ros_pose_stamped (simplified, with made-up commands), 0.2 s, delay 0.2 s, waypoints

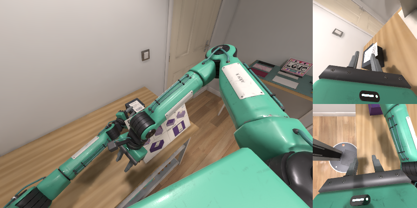R 340 24 240, -10 51 -85, 90 41 14, 44. L 695 -92 141, 70 -70 -18, -35 -12 -93, 36. Base. Head -23 45. Camera 131 -32 748, 65 -28 -71, -39 -92 0
right_pose: {position: {x: 0.3402, y: 0.0237, z: 0.2400}, orientation: {x: -0.507, y: -0.819, z: -0.199, w: 0.182}}
right_gripper: {position: 0.0439}
left_pose: {position: {x: 0.6953, y: -0.0916, z: 0.1405}, orientation: {x: -0.409, y: 0.649, z: -0.625, w: 0.143}}
left_gripper: {position: 0.0364}
base: {forward: 0.0000, left: 0.0000, turn_left: 0.000}
head: {pan: -0.400, tilt: 0.781}

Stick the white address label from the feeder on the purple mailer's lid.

right_pose: {position: {x: 0.3408, y: 0.0234, z: 0.2396}, orientation: {x: -0.509, y: -0.817, z: -0.201, w: 0.180}}
left_pose: {position: {x: 0.7098, y: -0.1086, z: 0.0905}, orientation: {x: -0.310, y: 0.647, z: -0.647, w: 0.259}}
base: {forward: -0.0001, left: 0.0002, turn_left: 0.000}
head: {pan: -0.398, tilt: 0.781}
